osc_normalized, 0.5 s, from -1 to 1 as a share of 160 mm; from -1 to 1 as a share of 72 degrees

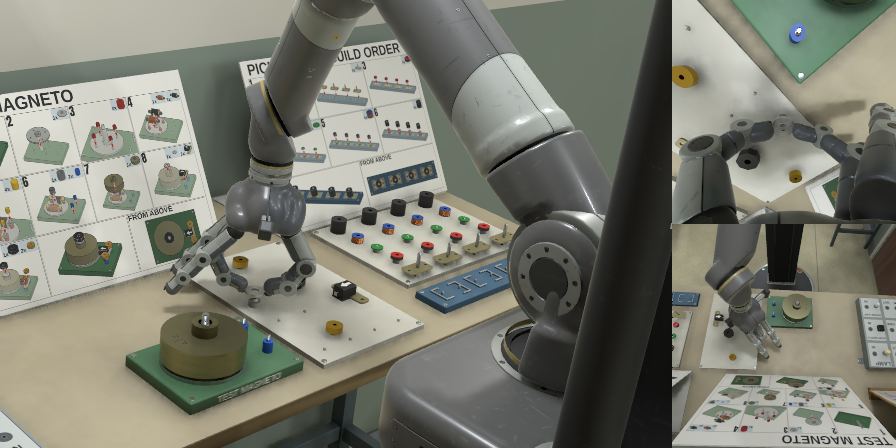R 637 -118 26, 3 3 -100, 71 71 4, 22, tips 0 -25 158, 30 115 165, 0 21 160, -30 114 166. Camera -412 871 778, 62 -68 -40, -70 -71 11

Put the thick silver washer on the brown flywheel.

[-0.240, 0.434, 0.236, 0.000, 0.000, 0.000, 0.91, 0.000, 0.000, 0.000, 0.000, 0.000, 0.000, 0.000, 0.000, 0.000, 0.000, 0.015, -0.015]
